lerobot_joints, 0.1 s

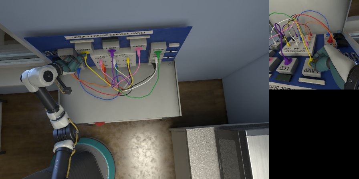R joints 42 14 91 -24 -104 -131, 528 -480 339, 41 -90 -16, 1 19 -98, 0, tips 19 39 124, 16 59 126, 7 45 63, -10 43 56, -22 42 50. Torso joints 440. Base. Camera 142 -557 1270, 16 -7 -98, -41 -91 0
{"j1.pos": 41.5, "j2.pos": 14.4, "j3.pos": 91.4, "j4.pos": -24.0, "j5.pos": -104.2, "j6.pos": -131.1, "grip.pos": 0, "thumb_x.pos": 19.0, "thumb_y.pos": 38.8, "thumb_z.pos": 123.5, "index_x.pos": 16.2, "index_y.pos": 59.3, "index_z.pos": 125.8, "middle_x.pos": 6.9, "middle_y.pos": 45.2, "middle_z.pos": 62.6, "ring_x.pos": -10.0, "ring_y.pos": 43.1, "ring_z.pos": 55.6, "little_x.pos": -21.8, "little_y.pos": 42.1, "little_z.pos": 50.5, "t1.pos": 440.2, "forward.pos": 0.0, "left.pos": 0.0, "turn_left.pos": 0.0}

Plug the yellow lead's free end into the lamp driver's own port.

{"j1.pos": 41.2, "j2.pos": 14.5, "j3.pos": 91.3, "j4.pos": -24.4, "j5.pos": -102.8, "j6.pos": -130.8, "grip.pos": 0, "thumb_x.pos": 20.8, "thumb_y.pos": 72.8, "thumb_z.pos": 105.0, "index_x.pos": 23.3, "index_y.pos": 22.5, "index_z.pos": 105.2, "middle_x.pos": 6.8, "middle_y.pos": 45.2, "middle_z.pos": 62.6, "ring_x.pos": -10.1, "ring_y.pos": 43.3, "ring_z.pos": 55.5, "little_x.pos": -21.4, "little_y.pos": 42.1, "little_z.pos": 50.4, "t1.pos": 440.3, "forward.pos": 0.0, "left.pos": 0.0, "turn_left.pos": 0.0}
